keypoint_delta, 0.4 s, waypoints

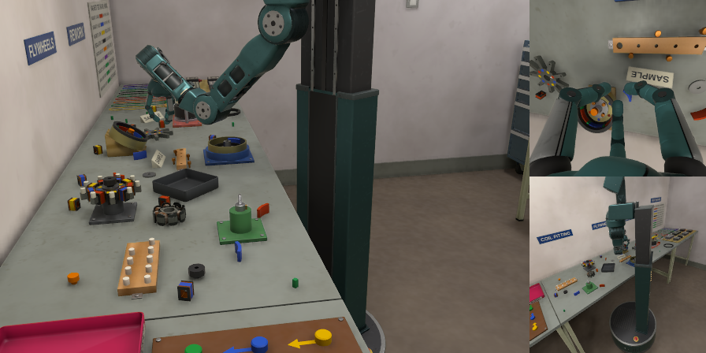R -355 401 1709, -9 97 21, -39 15 -91, 25, tips 0 -21 153, 18 10 152, -18 10 152. Base. Camera 1321, -1 34 94, 100 2 0

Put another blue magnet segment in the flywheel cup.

R417503482488496508483497501t500500500i500500500m500500500 B500500500
